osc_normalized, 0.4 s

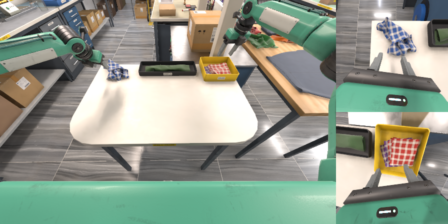R 801 -316 150, 18 16 -97, 31 -95 -10, 67. L 730 361 119, 56 2 -83, -13 -99 -10, 54. Base. Head 0 52. Camera 131 1 488, 61 0 -79, 0 -100 0

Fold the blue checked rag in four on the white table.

[-0.212, 0.107, 0.077, 0.111, -0.058, 0.322, -0.16, 0.001, 0.023, -0.007, 0.218, -0.141, -0.315, 0.11, 0.000, 0.000, 0.000, 0.000, 0.000]
